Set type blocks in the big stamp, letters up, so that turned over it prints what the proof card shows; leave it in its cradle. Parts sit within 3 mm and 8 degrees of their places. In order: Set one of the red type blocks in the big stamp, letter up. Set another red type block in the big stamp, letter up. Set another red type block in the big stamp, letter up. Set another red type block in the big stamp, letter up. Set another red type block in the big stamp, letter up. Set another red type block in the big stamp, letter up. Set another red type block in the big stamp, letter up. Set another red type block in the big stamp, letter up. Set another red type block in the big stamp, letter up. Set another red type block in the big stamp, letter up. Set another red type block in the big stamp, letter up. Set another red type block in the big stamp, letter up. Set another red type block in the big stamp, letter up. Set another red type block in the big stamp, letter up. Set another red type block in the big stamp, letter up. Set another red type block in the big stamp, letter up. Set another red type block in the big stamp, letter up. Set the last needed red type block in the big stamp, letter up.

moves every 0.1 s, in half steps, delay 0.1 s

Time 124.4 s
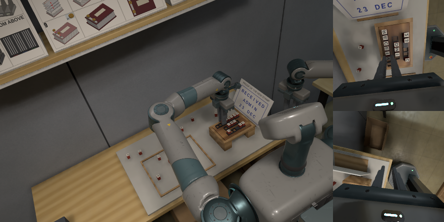C543 R603752485500600499556499417028e686694470 L525759492500600500549500413015e460684437

L499508497
hold
hold
L499500497500500500514
L499500497500500500507
hold
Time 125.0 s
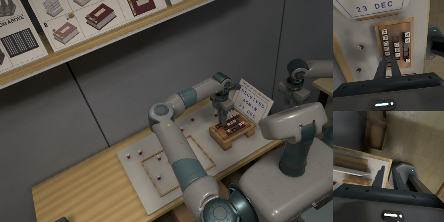C543 R603752485500600499556499417028e686694470 L525761492500600500549501413028e460685437

hold
hold
L501486496
L499470496
L493462496
L481464494
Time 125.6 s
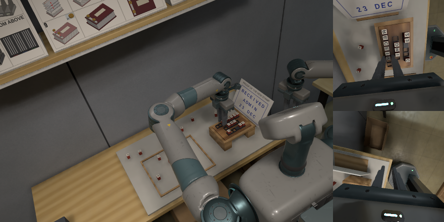C543 R603752485500600499556499417028e686694470 L525759492500600500549500413022e460684437

L447474488500502500500
L410484480498504499500
L372496473498504499500
L347506467500506500500
L332512462500506500500
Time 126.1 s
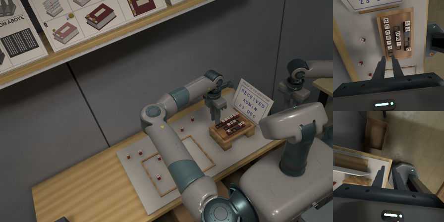C543 R603752485500600499556499417028e686694470 L511755490500600500547500412022e447682429

L325516462500506500503
L323516462500506500500
L323518462e403512413
L323518462500506500500
L323518462
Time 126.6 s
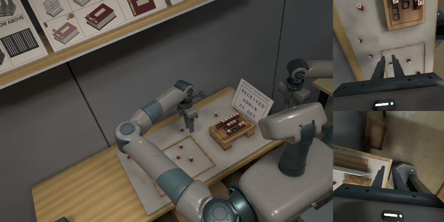C543 R603752485500600499556499417028e686694470 L476758483500600500543500410025e425685412

L322518461499506502500
L322518461499506502503
L322518461499506502500
L323518462
L323518462500506500500
